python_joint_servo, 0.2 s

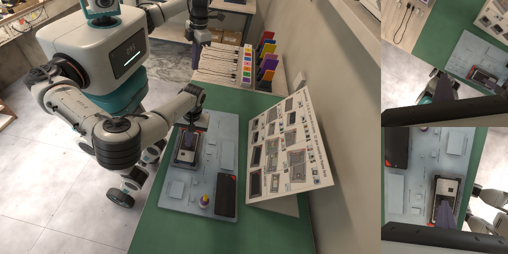R joints 98 23 -107 107 -87 75 -18, 398 -62 853, 0 0 -100, -98 -18 0, 0. L joints 110 53 -81 127 -64 102 -56, 316 197 1042, 0 0 -100, 72 -69 0, 0. Torso joints 332. Base. Camera 530 -505 1505, -18 62 -77, 93 35 6
right.servo_j([1.713, 0.402, -1.874, 1.867, -1.512, 1.301, -0.320])
right.gripper.move(0.000)
left.servo_j([1.926, 0.929, -1.410, 2.225, -1.124, 1.787, -0.976])
left.gripper.move(0.000)
torso.move(0.332)
base.move(0.000, 0.000, 0.000)

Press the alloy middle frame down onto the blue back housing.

pass
